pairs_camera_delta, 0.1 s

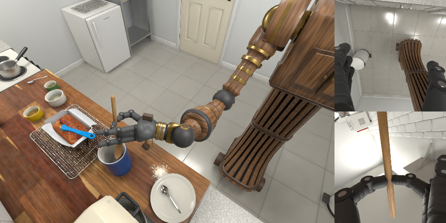R -178 32 563, -98 -19 8, -18 60 -78, 4, tips 0 -13 128, 23 85 143, 0 9 130, -23 79 145. L 703 245 349, 2 63 78, -80 -46 39, 126, tips 0 76 145, 23 -74 147, 0 -74 147, -23 -74 147. Camera 835, -2 -63 -78

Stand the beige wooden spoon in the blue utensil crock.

R: position x=-8 y=+3 z=-3 rotation rx=+10.5 ry=-3.4 rz=-1.2 grip=-4 thumb thumb_x=+0 thumb_y=+14 thumb_z=-10 index index_x=+0 index_y=+4 index_z=-3 middle middle_x=+0 middle_y=-23 middle_z=-18 ring ring_x=+0 ring_y=+0 ring_z=+0 | L: position x=+0 y=+0 z=+0
